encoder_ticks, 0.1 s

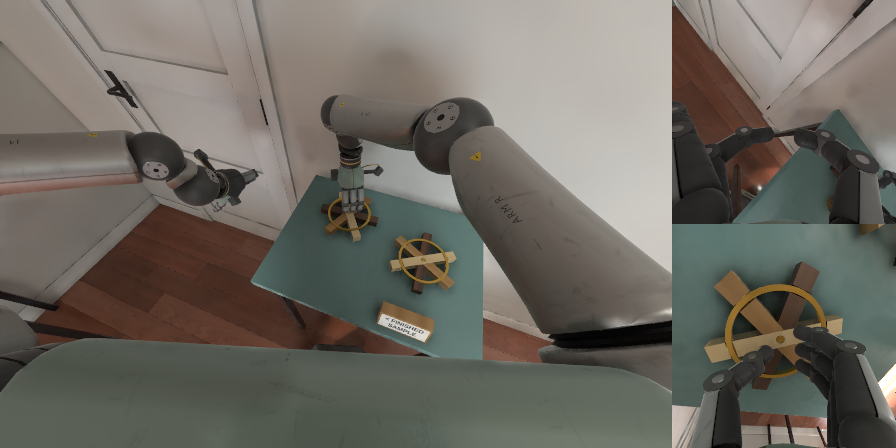R joints 95 -11 -130 42 -75 41 -49, 601 -18 66, -20 -5 -98, -96 -21 21, 25, tips 0 -22 145, 23 20 146, 0 20 147, -23 20 147. L joints 111 62 -123 128 -53 -43 -90, 578 303 162, 70 9 -71, 43 -84 33, 20, tips 0 20 129, 23 -103 129, 0 -18 131, -23 -100 131. Torso joints 760. Base. Camera 128 6 635, 57 3 -82, 5 -100 0
3134,1918,570,2526,1198,2516,1486,25,0,-22,145,23,20,146,0,20,147,-23,20,147,3315,2750,643,3501,1441,1564,1024,20,0,20,129,23,-103,129,0,-18,131,-23,-100,131,760,0,0,2048

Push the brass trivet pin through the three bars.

3141,1955,610,2580,1199,2465,1508,25,0,-22,145,23,21,146,0,21,147,-23,21,147,3315,2749,643,3501,1440,1563,1025,20,0,20,129,23,-102,129,0,-17,131,-23,-103,128,760,0,0,2048
